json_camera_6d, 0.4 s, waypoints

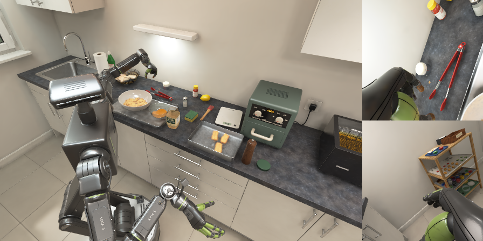R 143 391 791, 88 23 41, 19 62 -76, 96, tips 15 -12 123, 21 106 124, 4 106 126, -13 107 121, -27 101 104. L -247 -348 1554, -34 62 71, -81 19 -55, 30, tips 15 -15 124, 15 -78 125, 6 -43 74, -10 -41 66, -21 -39 59. Base. Camera 911, 1 -77 -63
{"right": {"position": [0.143, 0.391, 0.791], "rotation": [0.429, -0.746, -0.509, 0.187, 0.625, -0.758], "gripper": 0.096, "thumb": [0.015, -0.012, 0.123], "index": [0.021, 0.106, 0.124], "middle": [0.004, 0.106, 0.126], "ring": [-0.013, 0.107, 0.121], "little": [-0.027, 0.101, 0.104]}, "left": {"position": [-0.247, -0.348, 1.554], "rotation": [0.480, 0.762, -0.435, -0.810, 0.194, -0.553], "gripper": 0.030, "thumb": [0.015, -0.015, 0.124], "index": [0.015, -0.078, 0.125], "middle": [0.006, -0.043, 0.074], "ring": [-0.010, -0.041, 0.066], "little": [-0.021, -0.039, 0.059]}, "base": [0.000, 0.000, 0.000]}

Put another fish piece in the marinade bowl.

{"right": {"position": [0.142, 0.390, 0.791], "rotation": [0.428, -0.747, -0.509, 0.187, 0.624, -0.759], "gripper": 0.096, "thumb": [0.015, -0.013, 0.123], "index": [0.021, 0.106, 0.124], "middle": [0.004, 0.106, 0.125], "ring": [-0.013, 0.106, 0.122], "little": [-0.028, 0.104, 0.102]}, "left": {"position": [-0.248, -0.348, 1.556], "rotation": [0.480, 0.761, -0.436, -0.810, 0.194, -0.554], "gripper": 0.030, "thumb": [0.015, -0.015, 0.124], "index": [0.015, -0.078, 0.125], "middle": [0.006, -0.043, 0.075], "ring": [-0.010, -0.041, 0.066], "little": [-0.021, -0.040, 0.059]}, "base": [-0.053, 0.081, -0.002]}
